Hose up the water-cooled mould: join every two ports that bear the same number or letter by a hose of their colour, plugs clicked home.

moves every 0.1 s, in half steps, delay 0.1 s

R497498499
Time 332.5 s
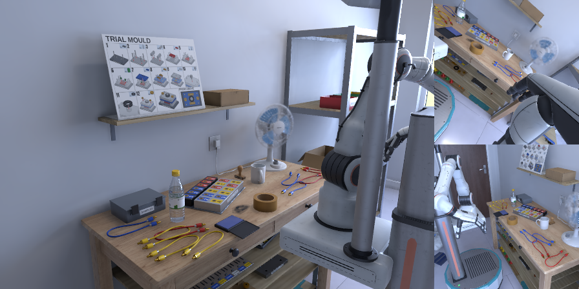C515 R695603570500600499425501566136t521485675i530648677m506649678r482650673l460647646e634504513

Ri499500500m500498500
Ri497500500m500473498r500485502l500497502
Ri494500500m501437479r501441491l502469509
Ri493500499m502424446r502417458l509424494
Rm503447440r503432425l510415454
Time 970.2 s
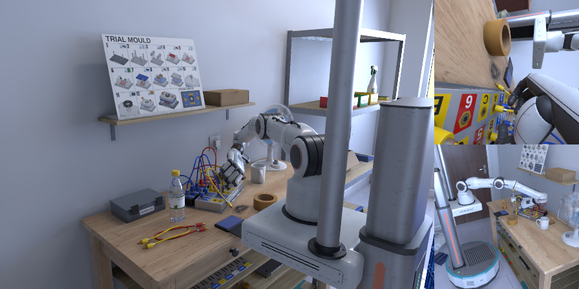C515 R502644606431565469541500409030t523531656i523602658m509562609r486557594l469555584e550562560

R495488496
R495478496m500500499
R496470497t499500500
R498460496500506500500m500499499
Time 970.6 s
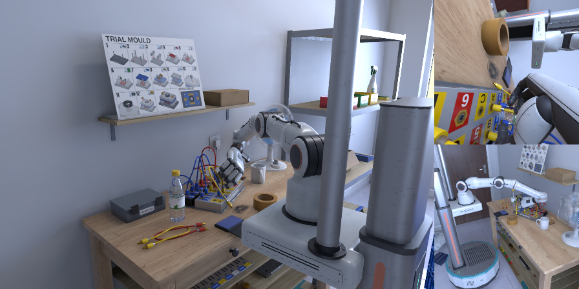C515 R501642605431565469541500409030t524531656i523602658m509563608r486557594l470555585e550560560

R501452497500512500500m500499499
R509438500500518500500m500500499
R514426501500526500500m500500499
R518414504500530500500
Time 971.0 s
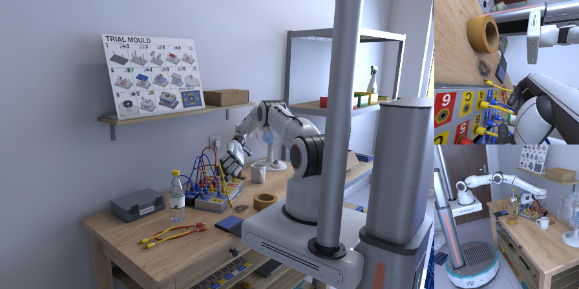C515 R501632606429565475533500406030t523531656i523602658m509562606r486557594l470555585e552547558

R524410507500528500500
R528410510498524501500
R533410509498516501500
R533414509498508501500
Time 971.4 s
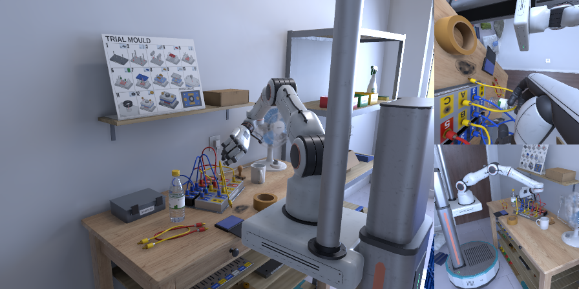C515 R506613609425566491512500401030t523531656i523602658m509562606r486557594l470555585e559527552

R531424510
R523444508
R510476501
R501496497
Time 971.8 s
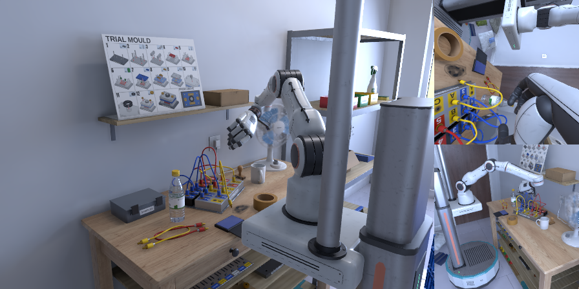C515 R512597612425566494508500400030t523531656i523602658m509562606r486557594l470555585e563521549

hold
hold
R495530482497510506500t501505498i501495498
R489564467492520511500t502511498i502489498
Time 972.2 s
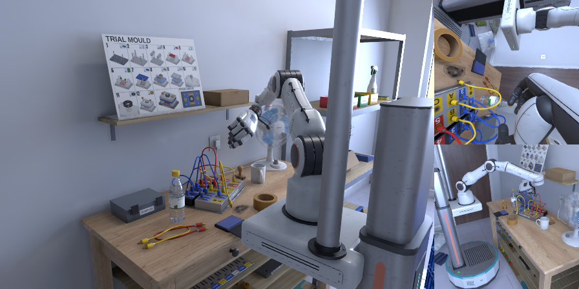C515 R512596612425565494508500400030t523531656i523602658m509562606r486557594l470555585e563521550

R495584457492524511500t500503499i500497499m500500499r500500499
R501588456496524509500t501514495i502487495m500500496r500500497l500500497
R508590452500524504500t500502500i500496500m500500501r500499500l500500501
R512588448502520499500m500500502r500500501l500500501
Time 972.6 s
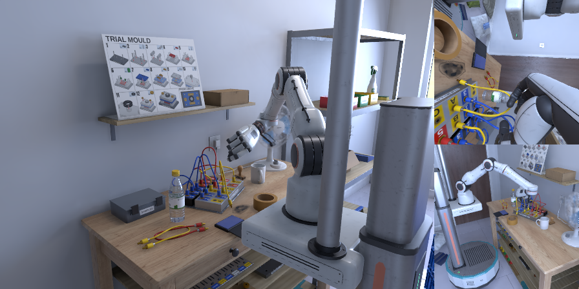C515 R510613605419559503492495400016t523540654i524593655m509562604r486557593l470555584e566518548

R517580445503516496500t500498502
R521576443503514494500t501507497i502490496m500500498r500501498l500500498
R519564448504510491500t501500500i500501500m500501500r499500500l501500500
R518550454504506491500t500499501i499503501m500500501r500500501
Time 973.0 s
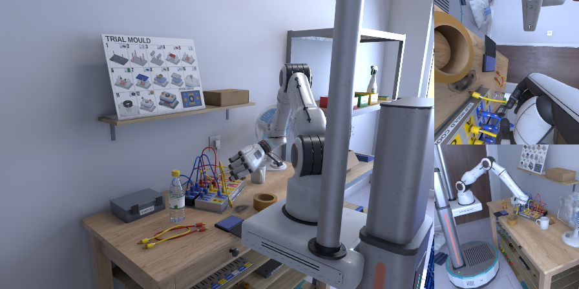C515 R513631594421559515478496402010t524544654i525588656m509561605r486557593l470555584e569515546

R514536463502504492500i499505502
R511524471502502495500
R507512484t500499500
hold
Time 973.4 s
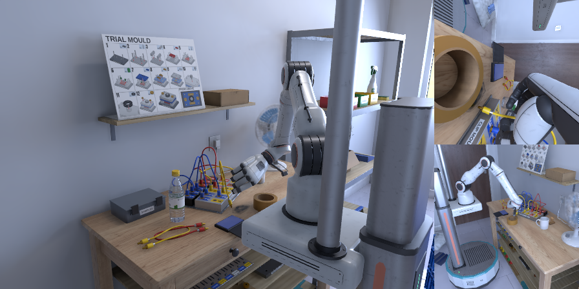C515 R516640586424562520475500403012t524543655i525591656m509562606r486557594l470555585e570513545

R499498498
hold
R499500498
R493518499
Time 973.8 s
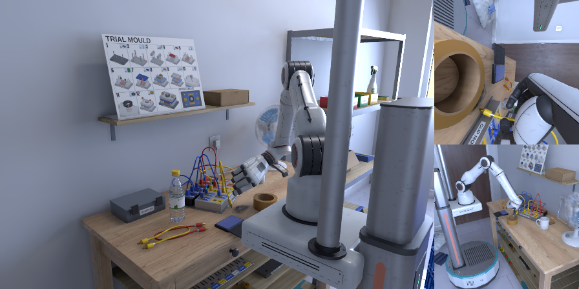C515 R517641585424562520475500403013t524542655i525591656m509562606r486557594l470555585e570513545

R484536500
R479544500
R480540502
R482534501
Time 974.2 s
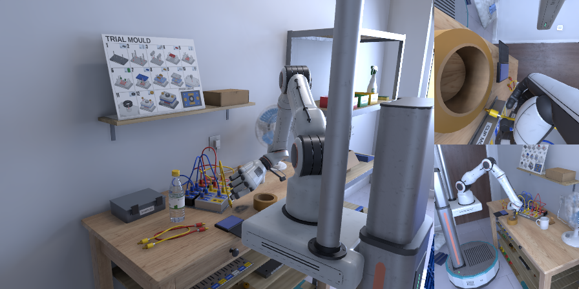C515 R514648586424562519475500403013t524542655i525591656m509562606r486557594l470555585e569518548

R485526501
R489520501
R491512500
R495506498
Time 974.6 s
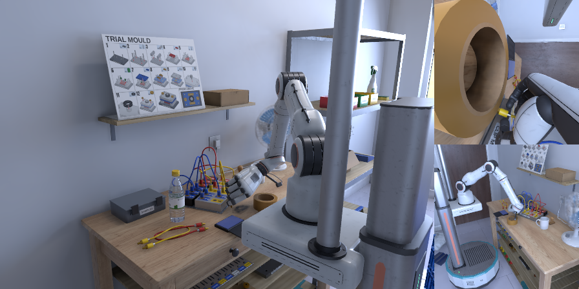C515 R510654587424562519475500403013t524542655i525591656m509562606r486557594l470555585e566523551

hold
hold
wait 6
R504492498
R507484496t500501500
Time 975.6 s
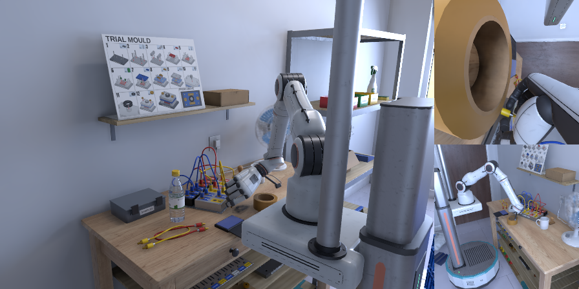C515 R509655587424562520475500403013t524542655i525591656m509562606r486557594l470555585e566524551

R509478495
R511474494
R514466497t500499500
R518460495t500499500
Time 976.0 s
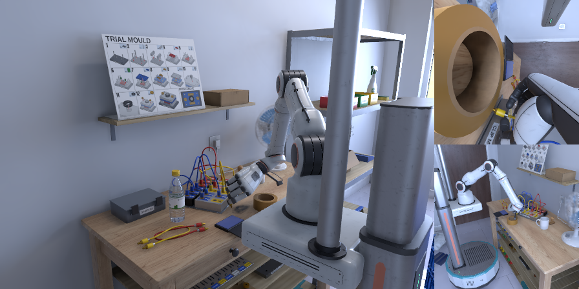C515 R511651586424562520475500403012t525543655i525591656m509562606r486557594l470555585e567521549

R519452494
R520450491
R512468493
hold
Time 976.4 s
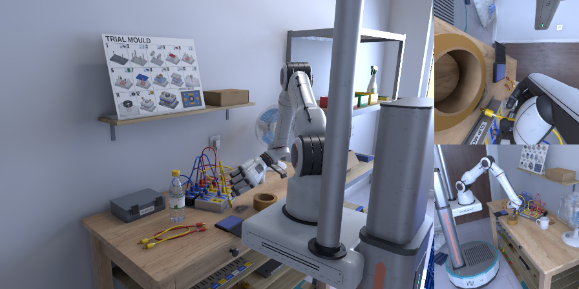C515 R515641585424562520475500403013t524542655i525591656m509562606r486557594l470555585e569513545

hold
hold
hold
R497514499500502500500
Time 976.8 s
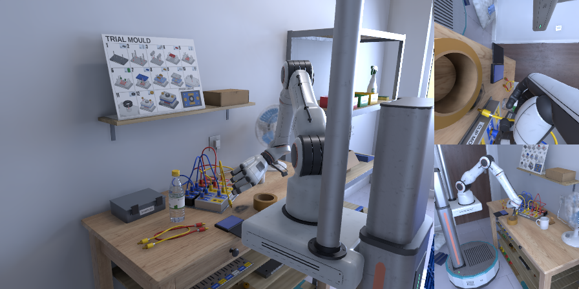C515 R516640585424562520475500403013t524542655i525591656m509562606r486557594l470555585e570513544

R491530500
R486538503
R484540504
R485536501502502499500
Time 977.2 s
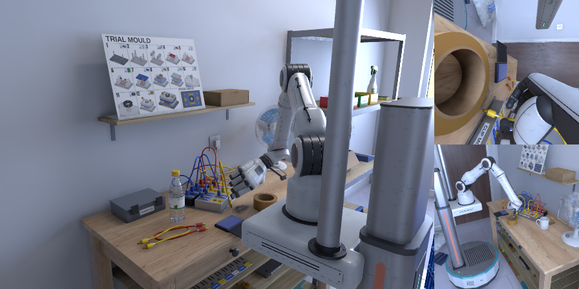C515 R514646586424562520474500403013t524542655i525591656m509562606r486557594l470555585e569517547

R487528501
R488520500
R491516500
R493512499
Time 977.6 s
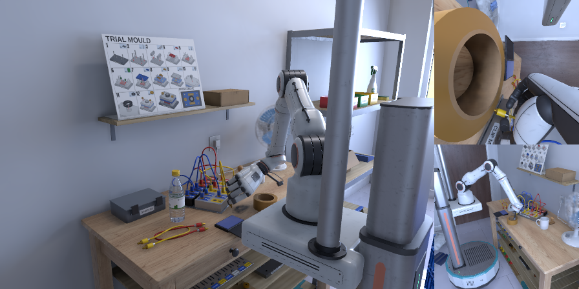C515 R511653586425562521473500404013t524542655i525591656m509562606r486557594l470555585e567522550

R494510501
hold
R499500498
hold
